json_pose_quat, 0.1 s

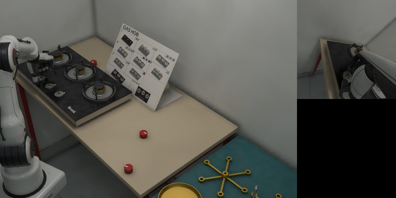R 557 352 58, 0 0 -100, 91 42 0, 20, tips 24 38 155, 24 96 156, 9 63 96, -14 58 85, -31 57 77. Base. Camera -591 -940 1187, 69 39 -61, 49 -87 0
{"arm": {"position": [0.557, 0.352, 0.058], "rotation": [0.002, -0.539, -0.842, 0.001], "gripper": 0.020, "thumb": [0.024, 0.038, 0.155], "index": [0.024, 0.096, 0.156], "middle": [0.009, 0.063, 0.096], "ring": [-0.014, 0.058, 0.085], "little": [-0.031, 0.057, 0.077]}, "base": [0.000, 0.000, 0.000]}

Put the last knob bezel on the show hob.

{"arm": {"position": [0.557, 0.352, 0.057], "gripper": 0.024, "thumb": [0.024, 0.035, 0.155], "index": [0.024, 0.099, 0.156], "middle": [0.009, 0.063, 0.095], "ring": [-0.014, 0.059, 0.085], "little": [-0.031, 0.057, 0.076]}}
